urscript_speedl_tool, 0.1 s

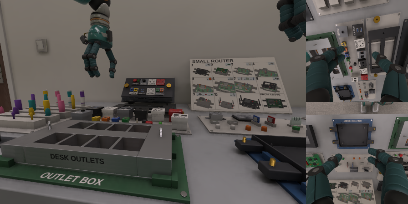R 265 -83 203, 0 100 0, -99 0 11, 63, tips 0 -46 146, 12 34 147, -12 34 147. L -175 -32 448, 0 100 -1, 35 1 94, 67, tips 0 47 146, 12 -37 147, -12 -37 147. Base. Camera 133, 0 16 99, 100 0 0

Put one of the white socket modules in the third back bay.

speedl(in_tool([0.000, 0.000, 0.000, 0.00, 0.00, 0.00]), a=5) # right
rq_move(164) # right
set_thumb([0.000, 0.028, 0.000]) # right
set_index([0.000, -0.024, 0.000]) # right
set_middle([0.000, -0.024, 0.000]) # right
speedl(in_tool([-0.030, 0.040, 0.133, 0.01, 0.00, -0.56]), a=5) # left
rq_move(142) # left
set_thumb([0.000, -0.025, 0.000]) # left
set_index([0.000, 0.000, 0.000]) # left
set_middle([0.000, 0.000, 0.000]) # left
set_base([0.000, 0.000, 0.00])
